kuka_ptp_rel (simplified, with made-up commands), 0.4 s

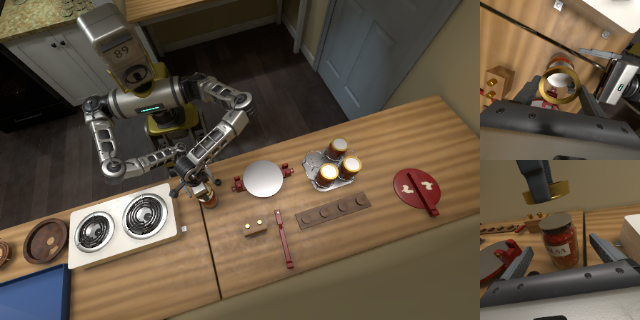R joints 83 -7 -123 108 -2 -94 -61, 417 124 89, 92 33 -21, 34 -94 0, 110. L joints 112 34 -107 95 108 -85 165, 462 141 177, 0 0 -100, -96 -30 0, 73. Torso joints 402. Base. Camera 796 304 1030, -45 1 -89, 21 97 -9

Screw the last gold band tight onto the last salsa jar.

R: PTP_REL {A1 -1.40, A2 -0.71, A3 -0.47, A4 -10.74, A5 -0.84, A6 9.36, A7 0.55}
L: GRIP(60.4)
